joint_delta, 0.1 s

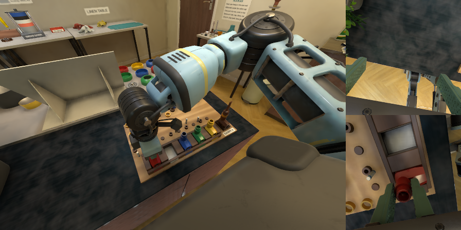R joints 141 23 -107 119 -83 74 8, 409 -58 84, 1 0 -100, -100 8 -1, 25. L joints 153 58 -93 116 113 -102 60, 438 272 261, 0 0 -100, 0 -100 0, 110. Torso joints 274. Base. Head -29 48. Camera 223 -38 462, 59 -32 -74, -48 -88 0

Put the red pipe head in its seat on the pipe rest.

R499500499500499499505511
